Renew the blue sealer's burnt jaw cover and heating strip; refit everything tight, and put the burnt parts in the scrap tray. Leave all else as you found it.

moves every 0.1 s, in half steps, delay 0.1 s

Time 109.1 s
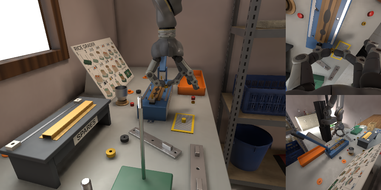C523 R524557410502600500599498510007t500481658i530600673m500511660r470601673e551422342

R565502526501492496500
R563510526501492494500
R561518523501490494500
R555528522501490496500
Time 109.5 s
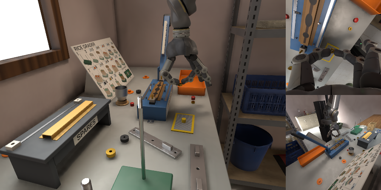C523 R538558416506600501598494517007t500481658i530600674m500511660r470600673e553420348

R552538520501490496500
R542548516503490496500
R532556513503492496500
R523562510501494496500
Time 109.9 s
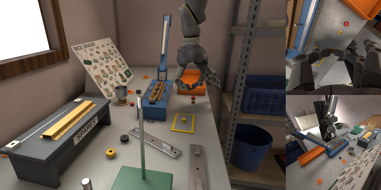C523 R549568420508600502596492525007t500481658i530600674m500511660r470600673e550425356

R515566506501494496500
R508560503502496498500
R504550501502498500500
R502532498
